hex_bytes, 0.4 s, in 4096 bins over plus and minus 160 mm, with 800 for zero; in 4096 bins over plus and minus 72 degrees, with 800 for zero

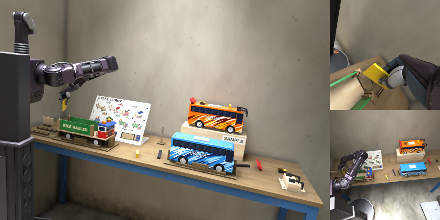R -618 347 1547, 0 100 6, -100 0 -9, 2, tips 13 31 104, 20 45 105, 5 46 105, -9 35 48, -18 35 44. Base. Camera 1358, 2 20 98, 99 -11 0

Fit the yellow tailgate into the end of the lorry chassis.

8607F385A8327AF9FFFE1800800800800800800800800800800800800800800800800800800
